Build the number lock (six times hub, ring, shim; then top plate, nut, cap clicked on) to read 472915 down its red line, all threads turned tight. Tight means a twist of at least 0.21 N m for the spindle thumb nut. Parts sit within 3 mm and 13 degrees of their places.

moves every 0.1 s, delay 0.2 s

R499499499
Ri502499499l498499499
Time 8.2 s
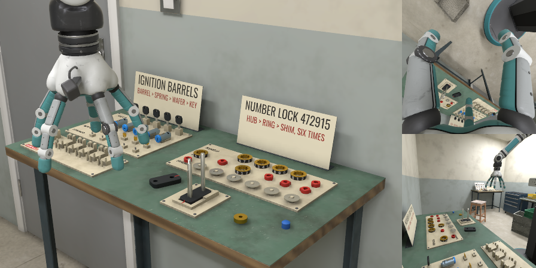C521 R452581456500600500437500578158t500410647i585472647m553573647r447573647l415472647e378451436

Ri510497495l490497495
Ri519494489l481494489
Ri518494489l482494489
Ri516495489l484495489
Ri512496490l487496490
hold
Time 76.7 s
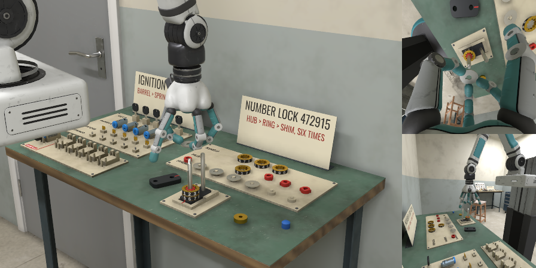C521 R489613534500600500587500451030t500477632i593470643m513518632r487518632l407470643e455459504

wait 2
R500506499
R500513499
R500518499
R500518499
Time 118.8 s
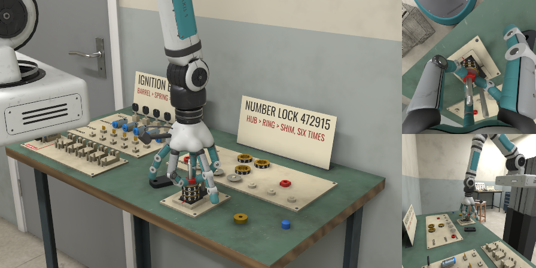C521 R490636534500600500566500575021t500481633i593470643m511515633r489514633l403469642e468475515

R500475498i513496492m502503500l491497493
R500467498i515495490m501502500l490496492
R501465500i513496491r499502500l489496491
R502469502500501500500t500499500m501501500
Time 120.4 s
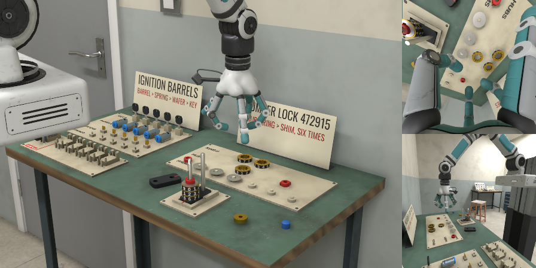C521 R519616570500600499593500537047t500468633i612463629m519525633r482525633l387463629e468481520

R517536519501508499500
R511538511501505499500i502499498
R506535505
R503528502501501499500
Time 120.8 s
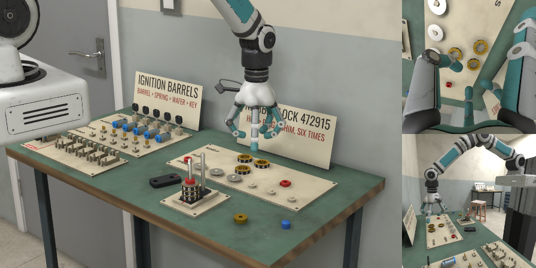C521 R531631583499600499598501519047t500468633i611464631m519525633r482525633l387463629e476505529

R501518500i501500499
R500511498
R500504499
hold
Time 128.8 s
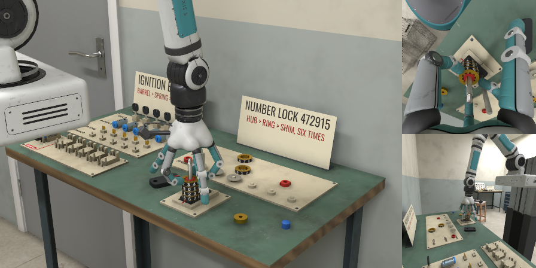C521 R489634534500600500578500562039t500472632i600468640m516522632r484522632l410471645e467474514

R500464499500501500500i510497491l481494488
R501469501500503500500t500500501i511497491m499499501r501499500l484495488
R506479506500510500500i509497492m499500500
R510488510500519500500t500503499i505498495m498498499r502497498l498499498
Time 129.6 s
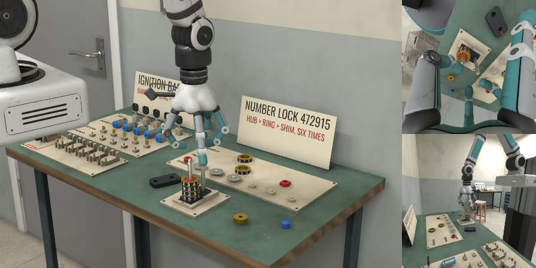C521 R495615540500600500595500532042t500471632i609464633m517524632r483523632l388464630e458463508

R521499523501542500500t500499501i503499497m501501501l498500498
R521500523501542500500
R521502523501542500500
R521508523500542500500
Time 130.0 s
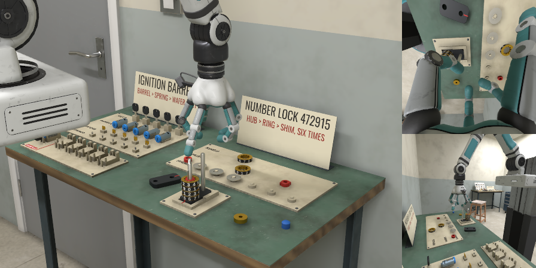C521 R503615549500600500598500478041t500471632i612464630m516522632r483523632l390464631e461467511

R520520521500539500500
R517532518500533499500
R512540512501524499500
R507542507501515500500
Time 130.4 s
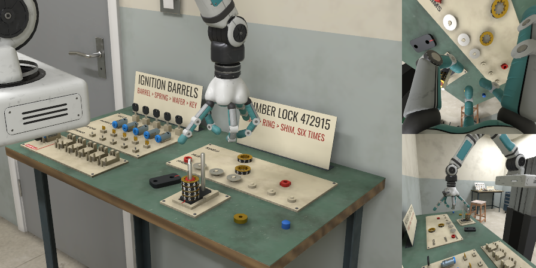C521 R512620560499600499567500426043t500470633i613463629m517523632r482524633l387464629e467476517

R503536502501507500500
R501529500501503499500
R500519499
R500511499
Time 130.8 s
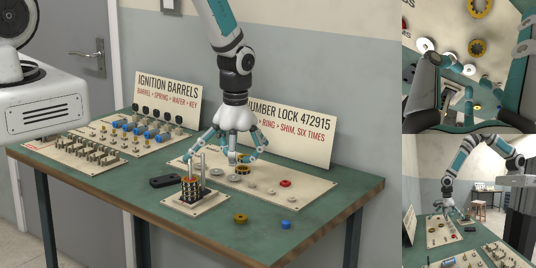C521 R516637564499600500546500411043t500470633i613463629m517523632r482524633l387464629e473491524

R500504499
hold
hold
hold
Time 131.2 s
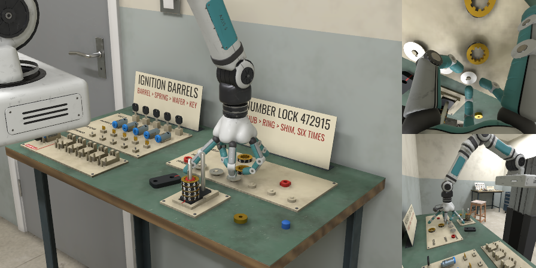C521 R516643564500600500545500410043t500470633i613463629m517523632r482524633l387464629e474496525

hold
R499500495500503500500
R499502491500506500500
R499504490500506500500
R498505492500505500500
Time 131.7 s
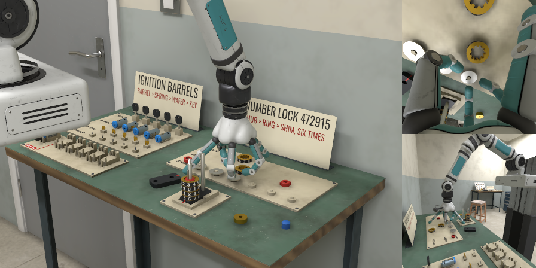C521 R516644563500600500542500409043t500470633i613463629m517523632r482524633l387464629e475496525

R498505495
R499505498
R500503499
hold
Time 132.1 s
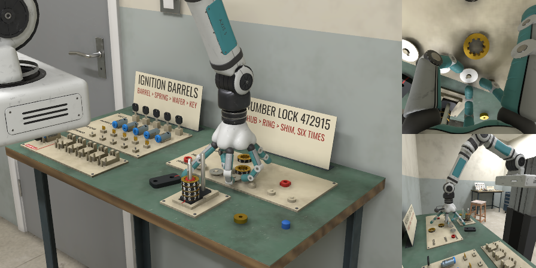C521 R515647561500600500537500407043t500470633i613463629m517523632r482524633l387464629e476497525

hold
Rt500504500m498498500r502497500
Rt500508500m496495500r504494500
Rt500506500m494492500r506492500
Rt500505500m497496500r503496500
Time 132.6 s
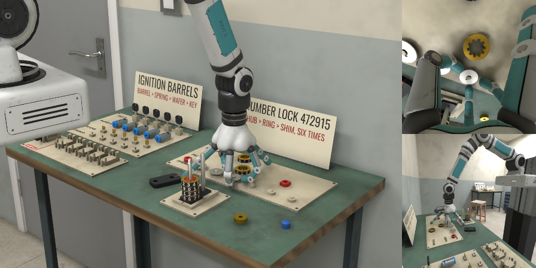C521 R515647561500600500537500407038t500474633i613463629m516522633r484522633l387464629e476497525

Rt500499500m500499500r503496500
Rt500502498i499500501m499499498r501499498l501500501
Rt500504497i494502505m498498497r502498497l506502505
Rt500504498m498498498r501499498
R500497499t500502499i494502505m499499499l506502505
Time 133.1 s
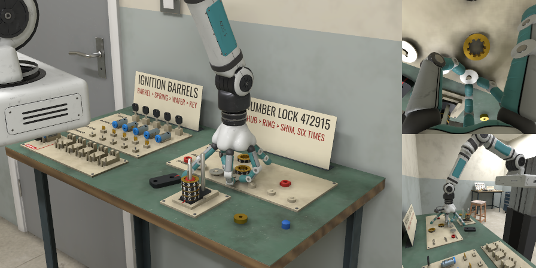C521 R515647561500600500537500407031t500476632i611464630m514519632r487518633l388464630e476497525

R500495498i494502505l506502505
R500492499t500501500i494502505m500498500l506502504
R500490499i494502504l506502504
R500487499l506502504
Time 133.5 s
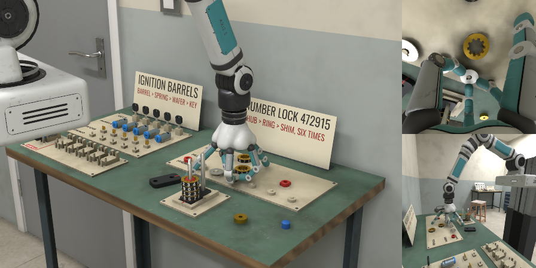C521 R515646561500600500537500407029t500477632i605466636m513519632r487518632l395466635e475496524

R500485498t500502499m499498499r500499500
R499477497t500503499i497501502l504501503
R497464496500499500500i497501502m499497499
R493455492500497500500
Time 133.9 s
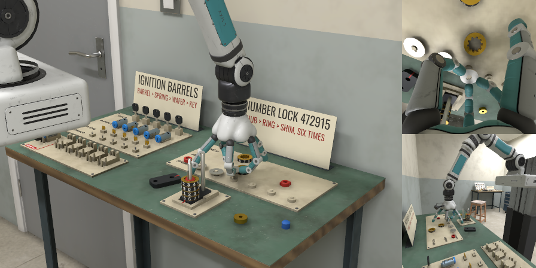C521 R515640561500600500537500407029t500477632i600467639m513518632r487517632l401468640e474492523

R487453486500495500500t500503498i498501501r501498499l502501501
R480459478500492501500i498501501
R473468471500489501500i497501501m499496498r501497499l502501501
R468480466500487500500i498501501l502500501
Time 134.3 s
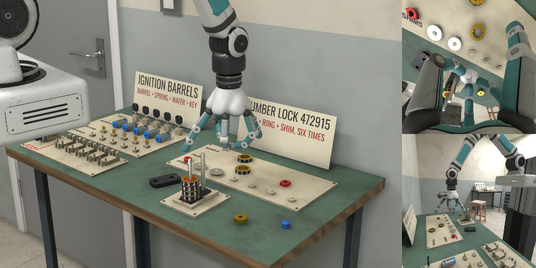C521 R510619555500600500544500410029t500478633i596469641m513518633r487518632l404469642e465473515

R466490464499486500500l502500501
R468496466499487501500
R474497472500489501500
R481498479500492500500
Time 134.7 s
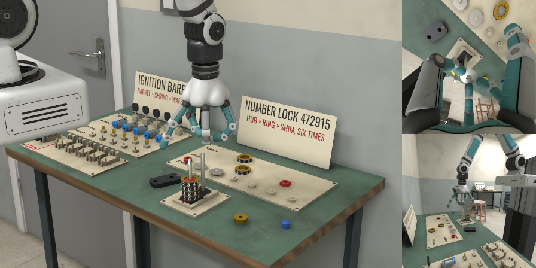C521 R497614542500600500559500419028t500477633i594469642m514518632r487517633l406469642e459464508

R488499486500495500500
R493499492
hold
hold
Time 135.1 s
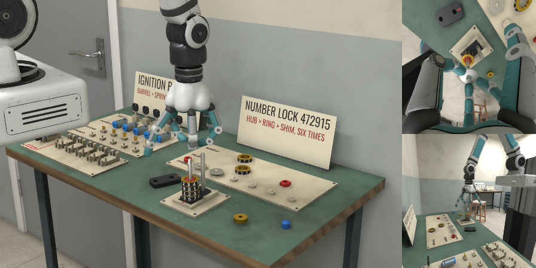C521 R489613534500600500567500426028t500477633i594469642m514518632r487517633l406469643e455459504

R500499498
hold
hold
hold
hold
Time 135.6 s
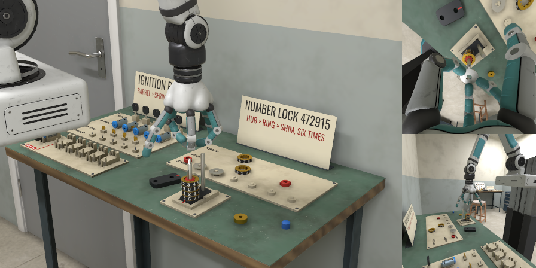C521 R489613534500600500567500426028t500477633i594469642m514518632r487517633l406469643e455459504

R500506499500499500500
R500513498
R499518498
R499519498
R499516498
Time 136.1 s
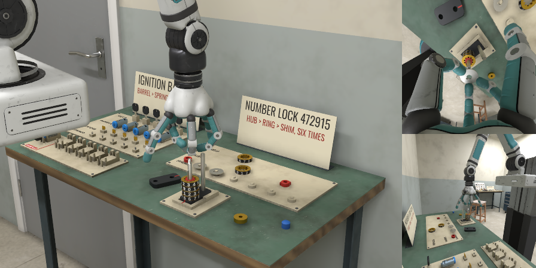C521 R489617534500600500568500427028t500477633i594469642m514518632r487517633l406469643e457461506

R500513498
R500512499
R500514499
R500516499
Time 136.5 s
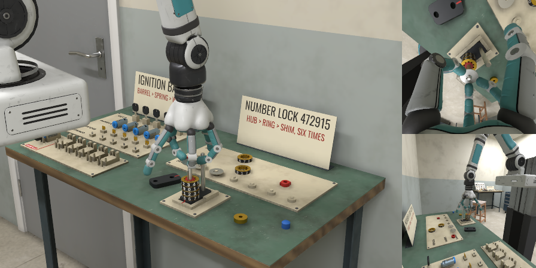C521 R489625534500600500568500427028t500477633i594469642m514518632r487517633l406469643e462467510

R500517498
R500514499
R500509499
R500504498
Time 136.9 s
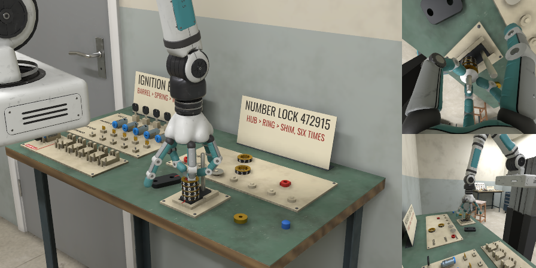C521 R489632534500600500568500427028t500477633i594469642m514518632r487517633l406469643e466473513

R500501498
hold
hold
R500499499t500502499m499498499r500499500
Rt500500501m500499500r501500500
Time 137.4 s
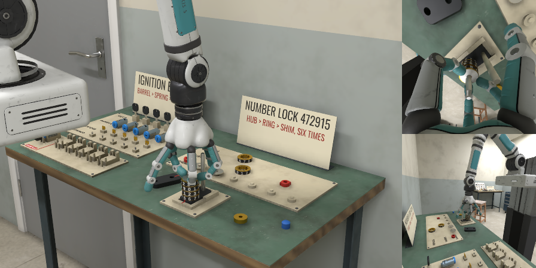C521 R489633534500600500568500427028t500477633i594469642m514518632r487517633l406469643e467474514

R500498499t500499500m500501500r500501500
Rm501501500r499501500
R499498498t500498500m501502500r499501500
R499496498t500498500r498502500
R500491499t500495500i501500499m503504500r497505500l499500499
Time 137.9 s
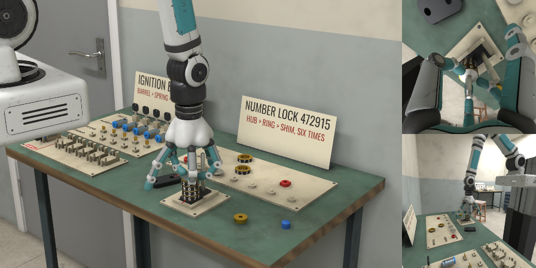C521 R489633534500600500568500427030t500476633i594469642m514519633r487517633l406469643e466473514

R500485499i509497494m503504500r496506500l490497494
R500476499i511496493l486496491
R500468499t500504500i517494488m498498500r502498500l483495488
R499467502500498500500t500503499i512496491m498499499r502498499
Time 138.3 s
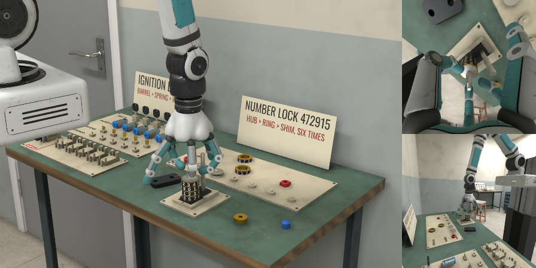C521 R489627534500600500568500427041t500471633i600468638m517522633r483523633l399467638e463468511

R499472507500494500500t500505498i503499498m497497498r503496498l498499499
R498483518500486500500t500502500i503499497m499499500r501499500l497499497
R497493530500478500500t500501500i501500499l499499499
R495498543500469500500t500502499i499501501m499498499r501499499l501500500
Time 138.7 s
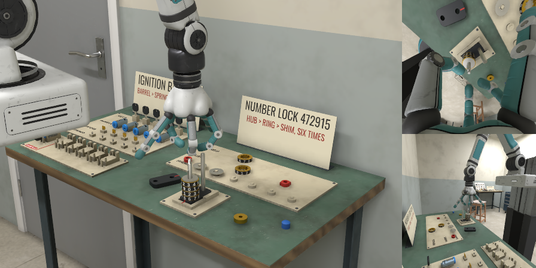C521 R489616536500600500573500431034t500475632i610464631m515521631r485520632l389464631e457462507

R494499551500462500500t500501500i502500499m499499500r501499500l499499499
R493499556500459500500t500501500i500499500l500501500
R493500557500458500500t500499501i502499498m500500501r500500501l498499498
R493503556500458501500t500501500i500499500
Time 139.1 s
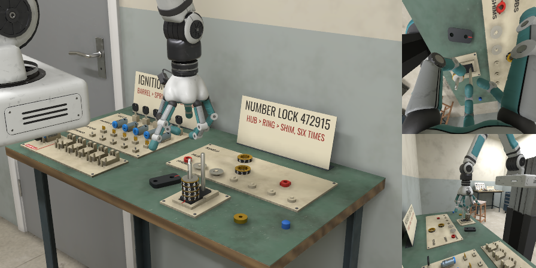C521 R487615556500600500597500475031t500477632i612464630m514519632r486519632l389464630e453464514

R494509554501460501500t500500501i501500499
R495521546501466500500
R496532535501473500500
R497539523501482500500
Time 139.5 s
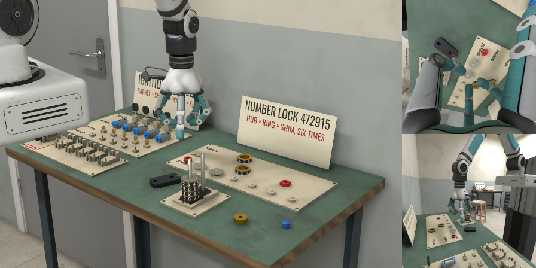C521 R484618581500600499594500535031t500477632i613463629m514519632r486519632l388463629e451473527

R498540513501490500500i503499497
R499536505501495500500i503499497
R500529501501497500500
R500519499
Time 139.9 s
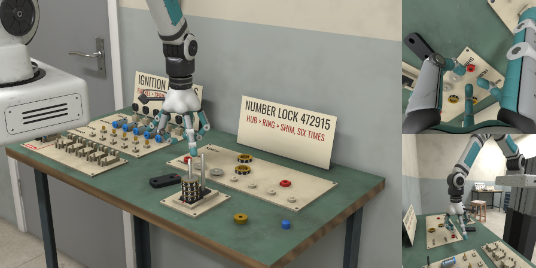C521 R483637591500600499582501557031t500477633i611464630m514519632r486519632l388463629e454492539

R500511499
hold
hold
hold
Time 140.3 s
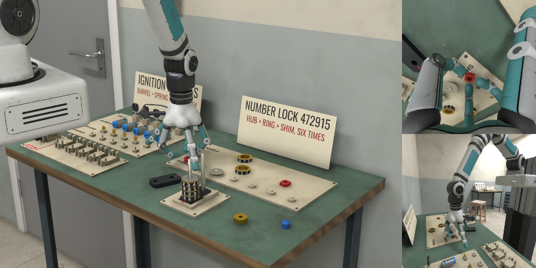C521 R483643591500600500581500558031t500477633i612464630m514519632r486519632l388463629e455496541

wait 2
R504501499
R509503499500501500500
R509507499
R506510499
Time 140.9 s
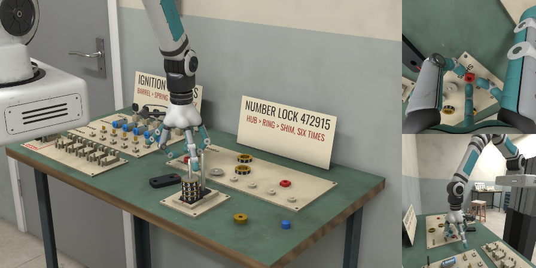C521 R484644591500600500581500558031t500477633i612464630m514519632r486519632l388463629e456498541

R503509499
R501506499
R500503498
Rt500499500
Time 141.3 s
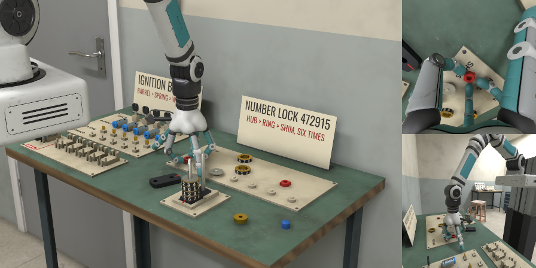C521 R487648592500600500582501558031t500477633i612464630m514519632r486519632l388463629e457501542

Rt500501500i501500499m499499500r501499500
Rt500505500m497496500r503496500
R499501499t500508501m495494501r505494501
Rt500510501m494492501r506492501
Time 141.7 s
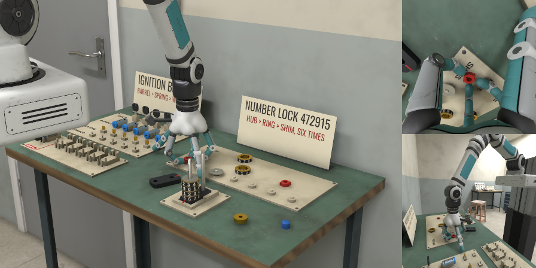C521 R487648592500600500582500558030t500478632i611464631m514519632r486519632l388463629e457501542

R499501498t500500499m500499500r501499500l500501501
Rt500501498i499500501m499498498r501499498l505502504
R499502497500500500500t500501497i496501503l506502505
R499498498t500504498i494502505m498496498r501497498l508502507
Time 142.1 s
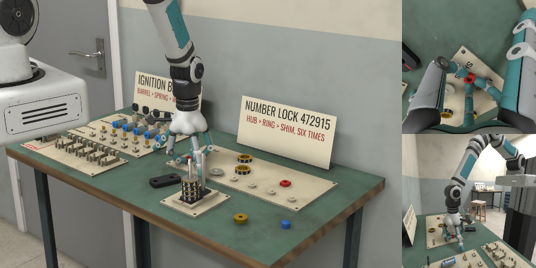C521 R487648592500600500582500558019t500483633i610464631m510515633r490514633l387463629e457501542

R499494498i494502504m498497499r501498500l504501503
R499490498i494502505l502501501
R500489498i494502504r502498499
R500487499i494502504l503501502
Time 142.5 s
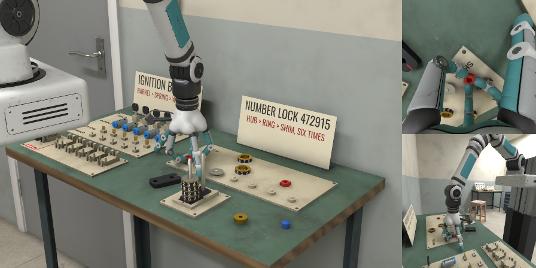C521 R486646592500600500582500558018t500484632i604466637m510515632r490514632l397466638e457500541

R500483499i497501502l506502504
R500472496i497501502l506502504
R500460492500499500500i497501502m498496498
R500454485500498500500
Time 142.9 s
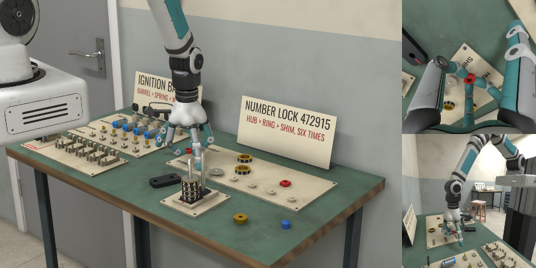C521 R486641591500600500582500558018t500484632i599468640m510515632r490514632l401468640e456496540

R501456476500497500500l502501501
R502463466500497500500
R502471459500496500500
R502481453499495500500l502500501
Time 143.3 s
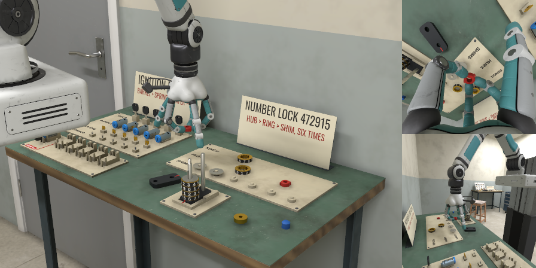C521 R487620582500600501579499561018t500484632i596469642m511514633r490514632l405469642e453476529

R502489450499494501500
R502495448500494501500
R503498448500494500500
R502498449499494500500
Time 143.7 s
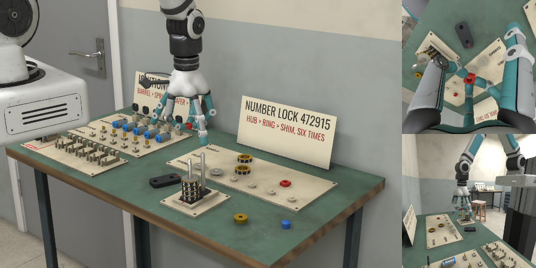C521 R488615561500600501574500567018t500484632i596469642m511514633r490514632l406469643e453466517

R502498452499494500500
R502499459500495500500
R501499468500497500500
R501499478499498500500
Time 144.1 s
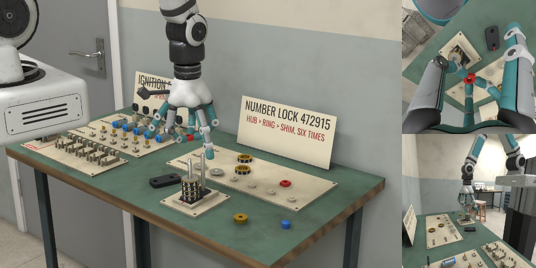C521 R489614542500600501568500573018t500484632i596469642m511514633r490514632l407469643e455462510

R500499486
R500500493
hold
hold
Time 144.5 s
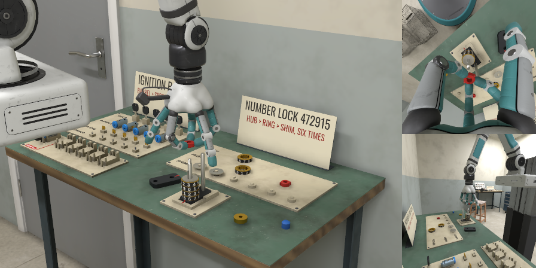C521 R489614534500600500566500575018t500484632i596469642m511514633r490514632l407469643e456460505

hold
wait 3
R500505498500501499500
R500512498500502499500
R500516499
